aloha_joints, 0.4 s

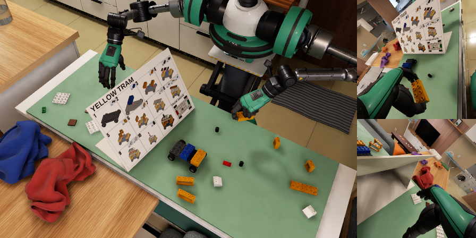R joints 30 68 -2 116 70 -81 12, 496 -342 184, 0 0 -100, 97 24 0, 96, tips 15 -12 123, 21 106 124, 4 106 125, -13 107 122, -28 104 102. L joints 34 88 -24 144 84 -56 10, 365 177 142, 0 0 -100, -69 72 0, 58, tips 15 -12 124, 24 -84 125, 7 -84 125, -10 -43 56, -22 -42 51. Torso joints 217. Base. Camera 1113 334 1017, -53 -33 -78, -53 85 0
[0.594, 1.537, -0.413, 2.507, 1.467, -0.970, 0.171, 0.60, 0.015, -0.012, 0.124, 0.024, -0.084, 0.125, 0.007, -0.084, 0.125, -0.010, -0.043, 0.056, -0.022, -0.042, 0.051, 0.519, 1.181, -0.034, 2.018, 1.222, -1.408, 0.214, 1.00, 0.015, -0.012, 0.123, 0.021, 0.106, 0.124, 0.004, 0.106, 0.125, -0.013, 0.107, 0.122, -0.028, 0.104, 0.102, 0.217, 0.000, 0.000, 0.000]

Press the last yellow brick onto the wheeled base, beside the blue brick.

[0.609, 1.481, -0.413, 2.490, 1.428, -1.025, 0.208, 0.44, 0.019, -0.048, 0.115, 0.023, -0.066, 0.123, 0.006, -0.067, 0.122, -0.010, -0.043, 0.056, -0.021, -0.041, 0.052, 0.522, 1.181, -0.036, 2.017, 1.222, -1.409, 0.214, 1.00, 0.015, -0.012, 0.123, 0.021, 0.106, 0.124, 0.004, 0.106, 0.125, -0.013, 0.107, 0.122, -0.028, 0.104, 0.102, 0.217, 0.000, 0.000, 0.000]
